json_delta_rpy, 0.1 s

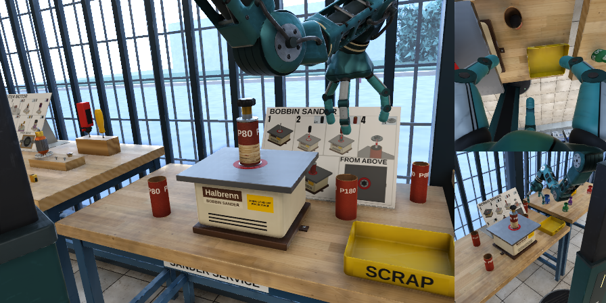R 575 -29 1010, 6 -8 -100, -25 -97 6, 112, tips 0 -67 153, 55 32 153, -55 32 153. Base. Camera -119 -387 1168, 64 72 -27, 73 -68 -8

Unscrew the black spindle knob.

{"arm": {"position": {"x": 1.6, "y": 18.3, "z": 13.2}, "rotation": {"roll": -0.3, "pitch": -0.3, "yaw": -0.5}, "grip": 0.65, "thumb": {"thumb_x": 0.0, "thumb_y": 2.4, "thumb_z": 0.0}, "index": {"index_x": -2.8, "index_y": -1.6, "index_z": 0.0}, "middle": {"middle_x": 3.8, "middle_y": -1.6, "middle_z": 0.0}}}
